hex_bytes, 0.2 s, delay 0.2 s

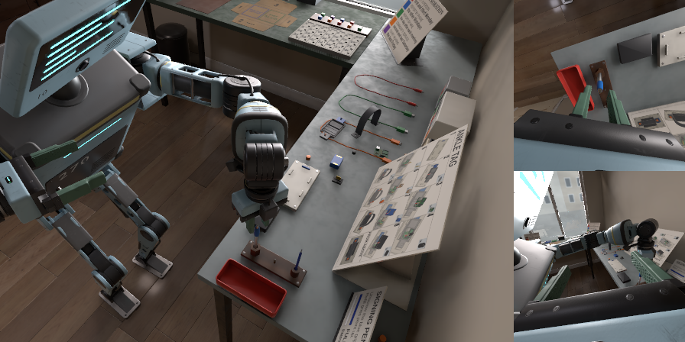R -284 446 401, 73 7 68, 68 -12 -72, 110. L 34 659 421, 0 100 -1, 86 0 50, 29. Camera 806, 4 75 66, 100 -5 0

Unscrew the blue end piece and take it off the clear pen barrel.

8008008008008008000007FF7FE869800800800D15
